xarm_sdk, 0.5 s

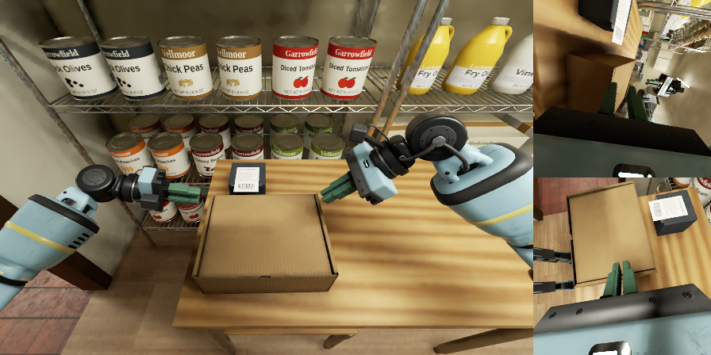R 481 -135 1002, 7 63 -78, 100 1 9, 5. L 533 185 942, 10 -95 -30, 0 -30 95, 20. Base. Head 0 44. Camera 183 0 1344, 72 0 -69, 0 -100 0
right.set_servo_cartesian([480.8, -134.6, 1002.4, 173.1, -38.4, 95.1])
right.set_gripper_position(40)
left.set_servo_cartesian([532.6, 185.5, 942.0, 107.6, -1.6, 5.3])
left.set_gripper_position(152)
base.move(0.0, 0.0, 0.0)
head.move(0.1, 44.0)

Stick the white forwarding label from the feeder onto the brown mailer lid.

right.set_servo_cartesian([480.7, -134.8, 987.8, 172.0, -38.3, 95.7])
right.set_gripper_position(59)
left.set_servo_cartesian([533.5, 185.7, 927.7, 107.6, -2.6, 5.3])
base.move(-0.1, 0.1, 0.0)
head.move(0.1, 43.9)
